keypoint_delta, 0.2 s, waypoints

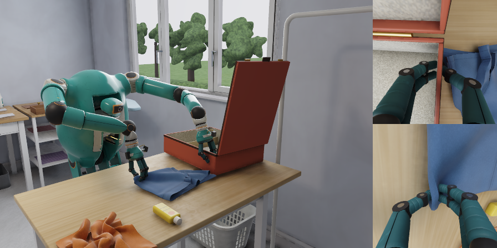R -220 584 1306, 20 97 -15, 78 -25 -58, 5, tips 0 -10 144, 12 13 146, -12 12 145. L 109 542 1422, 24 93 -28, -79 2 -61, 0, tips 0 16 144, 12 -1 144, -12 -1 144. Base. Camera 624, 0 25 97, 100 1 0

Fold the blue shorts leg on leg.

R495500498502499497495502503t500523487i500480491m500483492 L502495502506499503499499498t500476487i500516490m500513492 B500500500
